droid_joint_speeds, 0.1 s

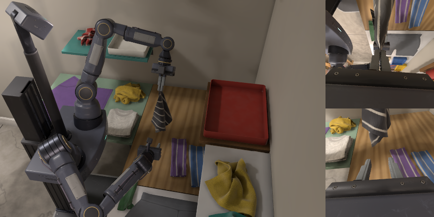R joints 48 92 71 107 -69 36 -45, 448 41 920, 6 89 -45, 100 -6 1, 41. L joints 18 20 15 82 9 85 77, 459 215 1159, -8 -57 -82, 99 -14 0, 3. Torso joints 565. Base. Camera 681 -927 2154, -13 70 -70, 99 16 -2

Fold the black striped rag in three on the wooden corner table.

[0.00, 0.00, 0.00, 0.00, 0.00, 0.00, 0.00, 0.63, 0.00, 0.00, 0.00, 0.00, 0.00, 0.00, 0.00, 0.96, 0.000, 0.000, 0.000, 0.00]
